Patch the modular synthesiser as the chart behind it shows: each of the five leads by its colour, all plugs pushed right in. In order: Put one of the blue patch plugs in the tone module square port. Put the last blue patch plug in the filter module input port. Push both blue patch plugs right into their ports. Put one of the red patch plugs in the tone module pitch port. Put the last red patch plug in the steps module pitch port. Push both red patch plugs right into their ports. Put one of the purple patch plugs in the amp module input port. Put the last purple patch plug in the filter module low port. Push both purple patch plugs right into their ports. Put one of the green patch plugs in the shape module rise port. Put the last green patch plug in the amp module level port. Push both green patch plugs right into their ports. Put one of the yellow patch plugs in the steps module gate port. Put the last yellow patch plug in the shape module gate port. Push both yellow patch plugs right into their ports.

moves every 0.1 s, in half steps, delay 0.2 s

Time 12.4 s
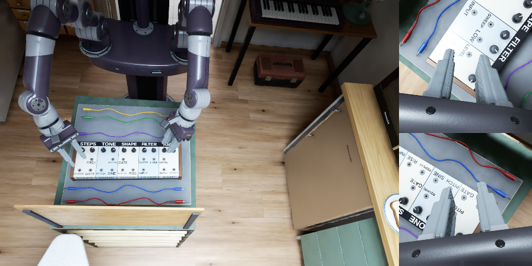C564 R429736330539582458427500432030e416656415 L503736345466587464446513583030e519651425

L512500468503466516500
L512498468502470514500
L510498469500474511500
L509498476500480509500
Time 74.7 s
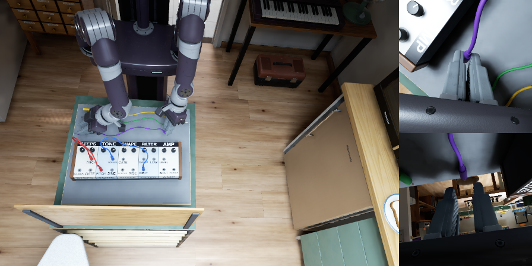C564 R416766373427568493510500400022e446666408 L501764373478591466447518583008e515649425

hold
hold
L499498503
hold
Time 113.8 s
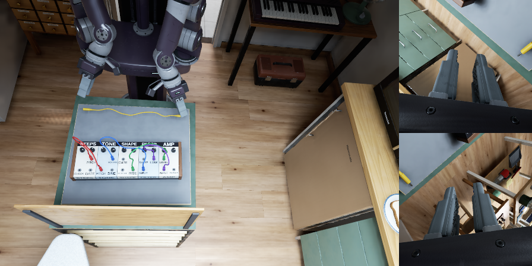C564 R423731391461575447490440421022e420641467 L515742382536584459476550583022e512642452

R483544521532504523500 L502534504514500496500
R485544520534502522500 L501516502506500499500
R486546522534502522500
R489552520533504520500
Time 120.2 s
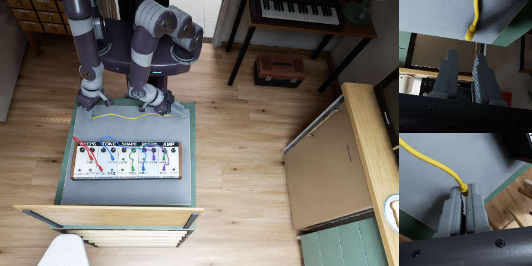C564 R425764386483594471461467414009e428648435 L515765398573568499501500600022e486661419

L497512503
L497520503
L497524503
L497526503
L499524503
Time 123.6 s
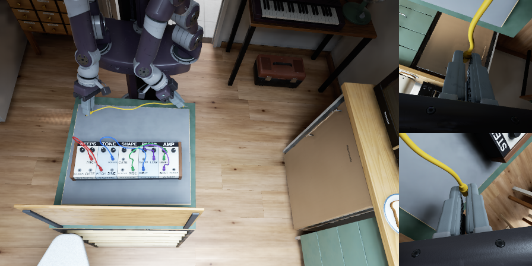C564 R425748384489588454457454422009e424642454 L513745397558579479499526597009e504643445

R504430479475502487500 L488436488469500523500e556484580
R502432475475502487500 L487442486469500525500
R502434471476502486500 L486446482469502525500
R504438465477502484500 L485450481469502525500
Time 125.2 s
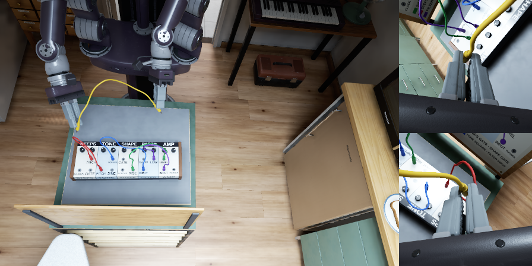C564 R430716348532563429434461436009e420642445 L489716371493569428454562564009e518640465

R505530458515488485500 L453498449501504537500
R505534472515492489500 L461496456502504530500
R503534483512494492500 L467496466503506523500
R504532489509496496500 L473496473505506522500e491506465
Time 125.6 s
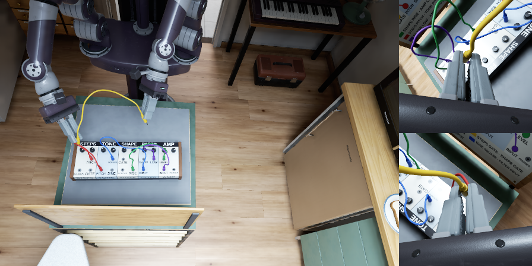C564 R431720339544565437436474428009e417645433 L480716362476566429443550565009e514640457

R504540489511496495500 L469502470506506524500
R503550488515496493500 L462506460510506528500
R502562486515496495500 L457514453515508528500
R501568488515498495500 L461532456518508525500
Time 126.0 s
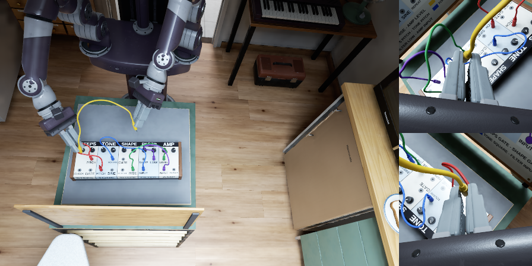C564 R431729335550568446438485423009e414651421 L473716354461564433438536570009e511641445

R502566495515498495500 L467550466520506520500
R502562499514498496500 L477568477524504514500
R500556500510498498500 L484582488523504507500
R500548500506500499500 L490590493521502504500
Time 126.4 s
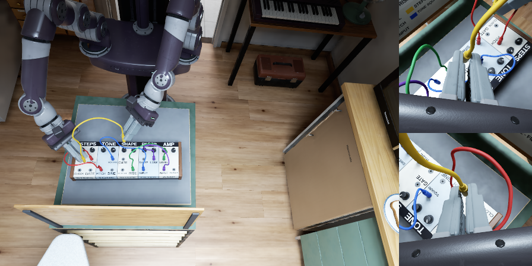C564 R432741333553571454439495421009e412657413 L465723346449565443438517576009e509645433

R501534502 L495586498518500501500
R503520503 L500574500513500499500
R503508503500500500500 L501554502508500499500
L502534504504500500500
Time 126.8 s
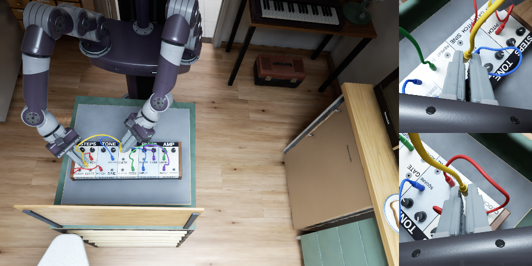C564 R431752333554573459439500420009e411663407 L463741343446571455439503579009e506653419

L502518504
hold
hold
hold
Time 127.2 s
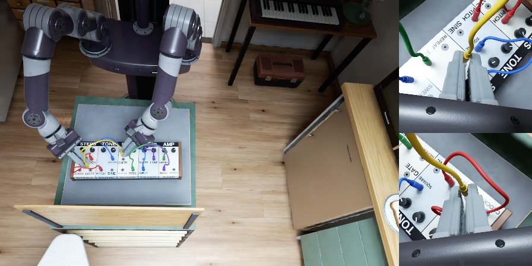C564 R432753333554573459440500420009e411663407 L463750343446573458439500579009e505657414

hold
hold
hold
R503498503 L501498502
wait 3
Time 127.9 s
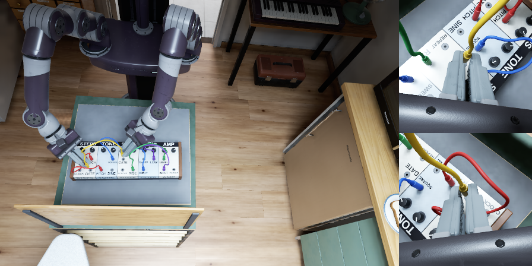C564 R432753333554573459440500420009e411663407 L463750343446573458439500579009e505658414

R501504502497500499500 L499504503502500499500
R501510502495500498500 L499510503
R501516502495500498500 L499516503
R501518502495500498500 L499520503502500499500
R502518504 L499518503
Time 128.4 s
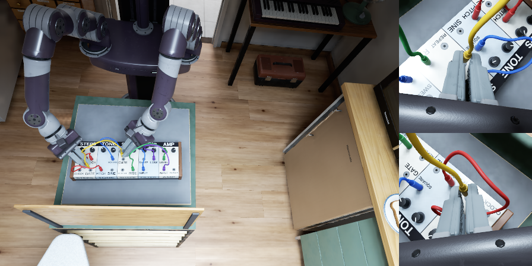C564 R432755333555572457440499420009e410665406 L462751343446574459439499579009e505659413

R502518504 L499516503
R501518502 L501516502
R501516502 L502518504
R501514502 L502516504
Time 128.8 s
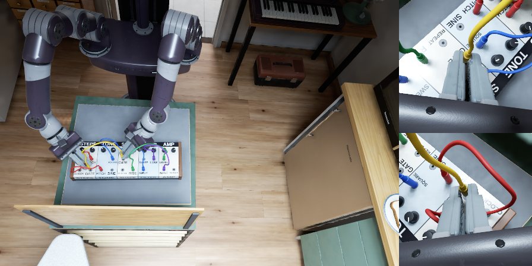C564 R432758333556571456440498420009e410666404 L462755343446574460439499579009e504660411

R501514502 L501514502
hold
R500508500
hold
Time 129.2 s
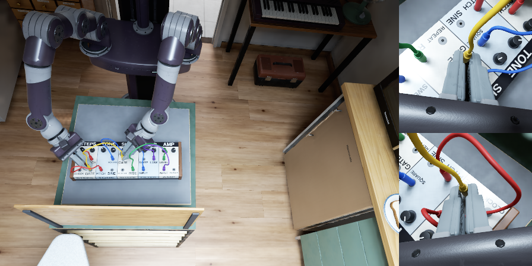C564 R432761333556570456440498420009e409668403 L462757343446573459439499579009e504662410

hold
R501504502 L501504502
R501502502501502502510 L501502502501500497510
R501502502501500502506 L501500502501500497506
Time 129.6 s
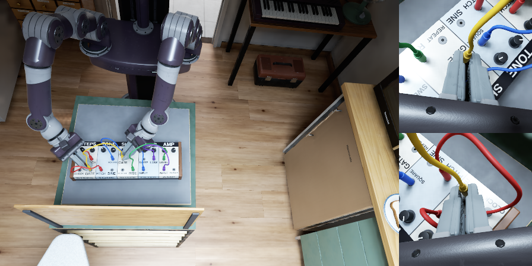C564 R432761333556570456440498420009e409668403 L462758343446573459439499579009e504662409

R501500502501500502500
hold
R502494505501500502500 L501494506
R506486504511500510500 L499486503505500496500
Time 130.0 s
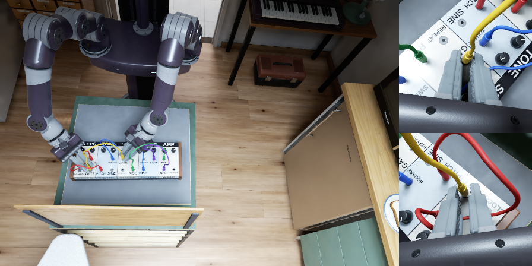C564 R432762333556570456440498420015e409668403 L462758343447574460439499579015e504662410

R507476501521502522500 L496478500510502489500
R504474498523504527500 L497476497511502484500
R504480498523504527500 L499480498509500485500
R502488499514502518500 L500488500507500490500
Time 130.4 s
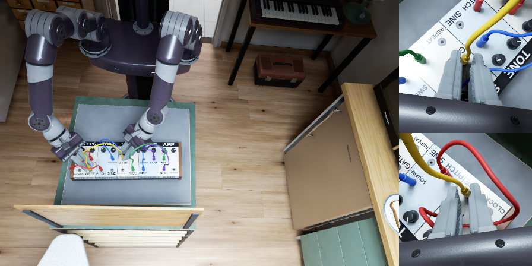C564 R433758333548579462439500421015e414664405 L461755343450579464440499580015e503660412

hold
hold
L501498502
R502498504500502500485 L501498502500500500485
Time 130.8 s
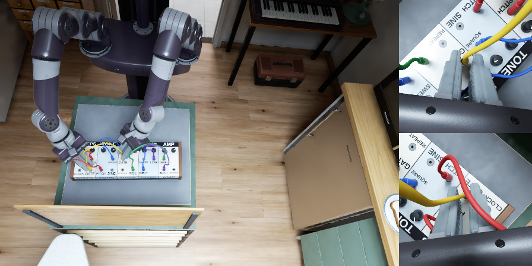C564 R433757332539586469438500421015e416664405 L461753343455583467440499580015e502660412

hold
hold
hold
L503504501
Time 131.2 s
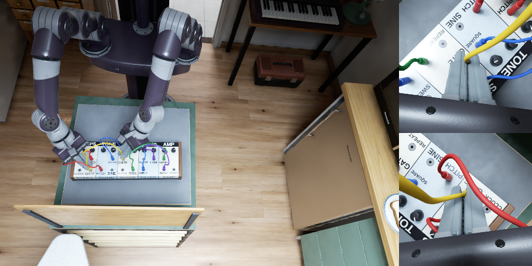C564 R433756332539587468437500422006e416664405 L461753343455583467440499580005e502660412

L503516501
L503524503
L502530504
L502530505
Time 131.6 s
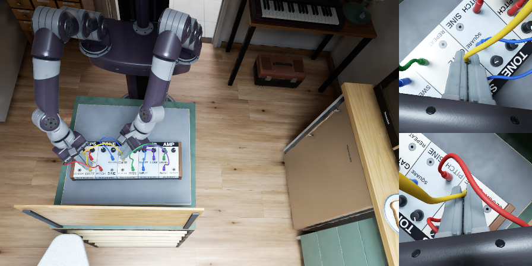C564 R433756333539586468437500422006e416664405 L461754343454582466440499580005e502660412

L502522504
R501504502 L502522504503500497500
R501516502
R501524502 L502518504
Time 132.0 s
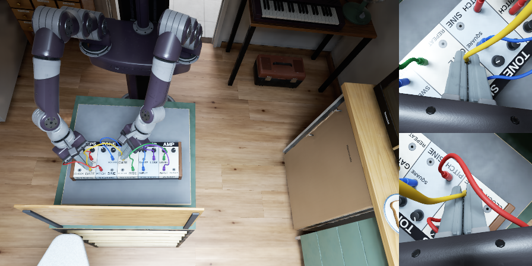C564 R433756333539586468437499422006e416664405 L461755343454582465440500580005e502661411

R501530502 L502510504
R501532502 L501506502
R503530501
hold
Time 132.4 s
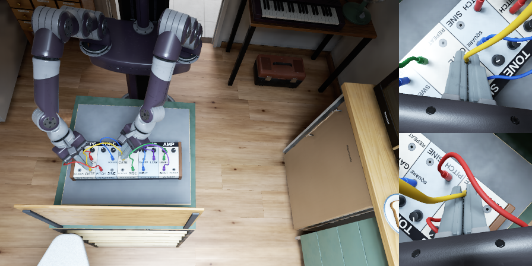C564 R433757332540585467437499422006e416664405 L461755343455582465440500580005e502661411

hold
hold
hold
hold
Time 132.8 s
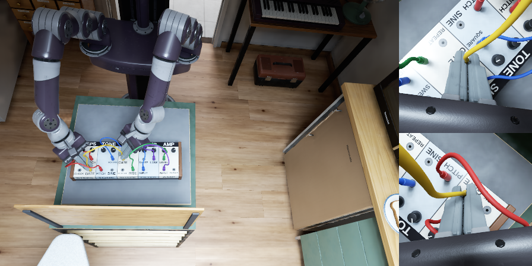C564 R433758332540586467437499422006e416665404 L461755343455583466440500580005e502661411

R500512504 L501502502
R500502504 L501500502
R500500504
R500500504503500501511 L502500504500500500511
hold
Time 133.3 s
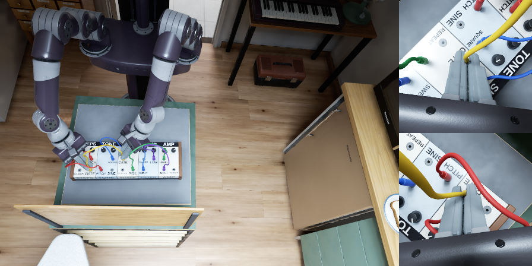C564 R433758332539586468437500422006e416664405 L461755343455583467440499580005e502660411

L501498502
hold
hold
hold
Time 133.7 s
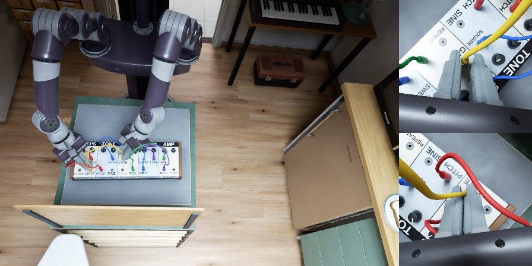C564 R433758332539586469437500422011e416664405 L461755343455583467440499580016e502660411

hold
R497492503 L504492505
R494482507 L509484509
R487466515 L517470514
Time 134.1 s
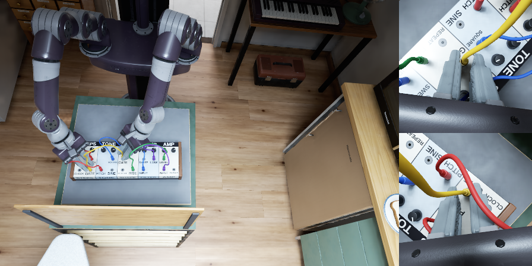C564 R432758333539587469437500422017e416664405 L462755343455583467440499580016e502660412

R480452520 L522458519
R475440522 L528444523
R472432526 L531436526
R470426526 L530428524500500500500
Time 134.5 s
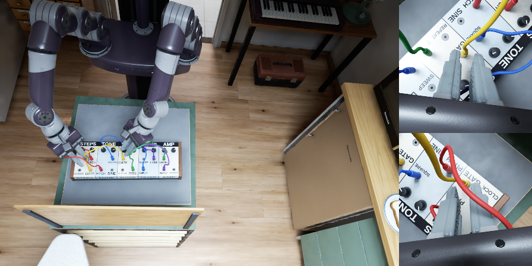C564 R429750335539586469437500422017e415661409 L465748346455583467440500580016e504656415

R468424527501498502533 L528424523
R470428526 L528420523
R474436525 L528420523500500500534
R481452517 L526424519
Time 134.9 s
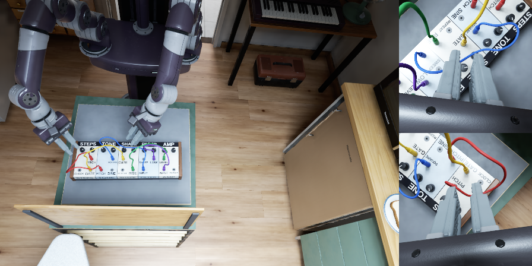C564 R422734341539587469438500422049e413652420 L472731351455583466440500580016e510647429

R490468511 L523434516
R495486504 L516452512
R499496503 L510468509
hold
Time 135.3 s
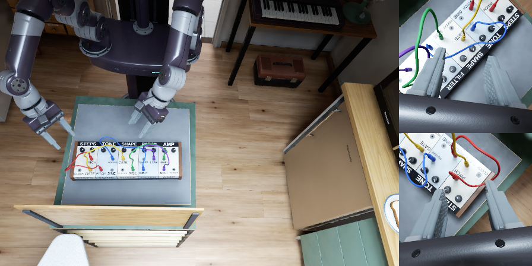C564 R419727343539587469438500422050e412650423 L476718354455583466439500580050e512644436

hold
hold
hold
L502498504
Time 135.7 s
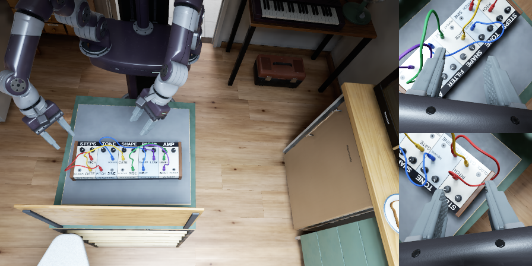C564 R419727343539587469438500422050e412650423 L477716355455583466440500580050e513643438

hold
hold
hold
hold
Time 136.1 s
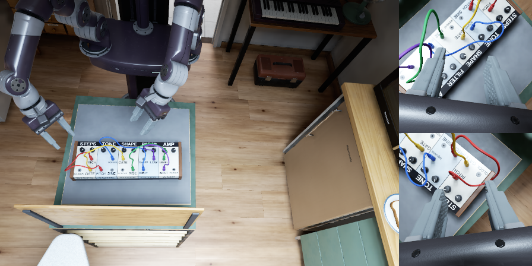C564 R419727343539587469438500422050e412650423 L477716355455583466440500580050e513643438

hold
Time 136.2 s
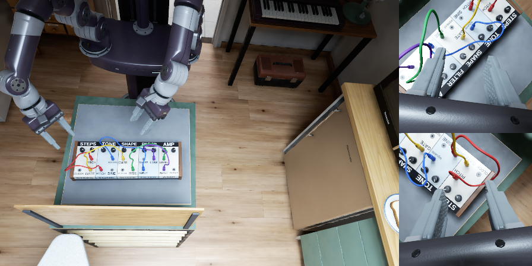C564 R419727343539587469438500422050e412650423 L477716355455583466440500580050e513643438

hold
L501498502
done
